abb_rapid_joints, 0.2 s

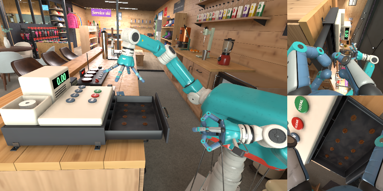R joints -9 137 23 66 -51 97 56, 426 -539 186, 16 -7 -98, -49 86 -14, 126, tips 0 -103 101, 104 0 100, 0 104 100, -104 0 100. L joints 79 30 -45 113 -137 45 84, 472 -115 123, 43 -89 -14, 68 22 70, 5, tips 0 0 123, 19 0 91, 0 -19 91, -19 0 91. Torso joints 274. Camera 914 17 432, -70 -59 -41, -66 75 5
T_ROB_R: MoveAbsJ [-8.9,137.0,23.1,66.4,-51.0,97.4,56.1], vmax, fine, tool0;
T_ROB_R: g_MoveTo 126.1;
T_ROB_R: Set_thumb [0.0,-103.1,101.1];
T_ROB_R: Set_index [104.0,0.0,100.2];
T_ROB_R: Set_middle [0.0,103.9,100.3];
T_ROB_R: Set_ring [-104.1,0.0,100.2];
T_ROB_L: MoveAbsJ [79.5,30.0,-45.3,113.3,-137.3,44.9,84.0], vmax, fine, tool0;
T_ROB_L: g_MoveTo 5.5;
T_ROB_L: Set_thumb [0.0,-0.3,123.2];
T_ROB_L: Set_index [19.1,0.0,91.0];
T_ROB_L: Set_middle [0.0,-19.2,90.7];
T_ROB_L: Set_ring [-19.1,0.0,91.0];
Set_torso [273.6];

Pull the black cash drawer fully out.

T_ROB_R: MoveAbsJ [-8.3,137.2,23.1,66.5,-50.8,98.1,56.4], vmax, fine, tool0;
T_ROB_R: Set_thumb [0.0,-104.5,98.7];
T_ROB_R: Set_index [105.7,0.0,98.4];
T_ROB_R: Set_middle [0.0,105.5,98.5];
T_ROB_R: Set_ring [-104.9,0.0,99.1];
T_ROB_L: MoveAbsJ [78.8,31.6,-44.6,114.8,-136.1,45.0,83.6], vmax, fine, tool0;
T_ROB_L: Set_thumb [0.0,-0.7,122.7];
T_ROB_L: Set_index [19.2,0.0,90.9];
T_ROB_L: Set_middle [0.0,-19.3,90.6];
T_ROB_L: Set_ring [-19.2,0.0,90.9];
